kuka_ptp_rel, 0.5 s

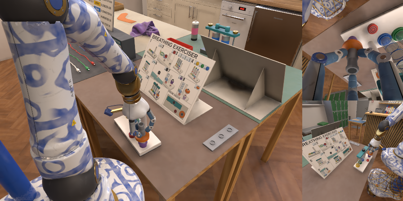R joints -61 7 -29 137 -7 33 8, 335 144 106, 12 -7 -99, 86 50 7, 24, tips 0 -21 146, 17 10 146, -17 10 146. Torso joints 502. Base. Camera 48 -311 658, 47 64 -61, 79 -61 -3

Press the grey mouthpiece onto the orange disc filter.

PTP_REL {A1 -0.88, A2 -4.71, A3 0.10, A4 -1.80, A5 -2.79, A6 6.18, A7 2.42}
GRIP(36.8)
SET_thumb({thumb_x 0.0, thumb_y -3.3, thumb_z 0.1})
SET_index({index_x 5.1, index_y 1.8, index_z 0.2})
SET_middle({middle_x -5.5, middle_y 2.9, middle_z 0.3})
